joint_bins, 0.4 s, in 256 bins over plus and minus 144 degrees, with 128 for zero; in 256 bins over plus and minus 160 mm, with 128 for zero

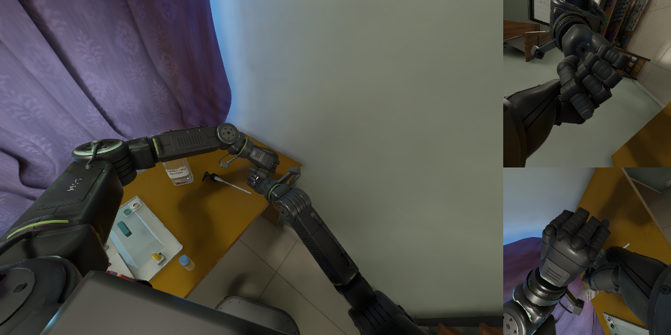R joints 20 9 -46 106 20 -41 150, 498 132 961, 34 91 24, 55 2 -83, 0, tips 18 54 89, 18 33 58, 5 31 56, -7 28 52, -20 32 45. L joints 70 42 -86 88 129 -43 -106, 541 50 920, 39 -41 -82, 43 87 -23, 0, tips 17 -53 89, 15 -33 55, 4 -32 54, -8 -34 55, -18 -33 50. Torso joints 730. Base. Head 14 49. Camera 130 21 1397, 64 16 -75, 25 -97 0

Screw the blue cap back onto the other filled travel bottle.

129 131 125 126 135 138 126 0 128 128 128 128 128 128 128 128 128 128 128 128 128 128 128 127 128 129 127 130 127 127 0 128 128 128 128 128 128 128 128 128 128 128 128 128 128 128 127 128 128 128 128 128
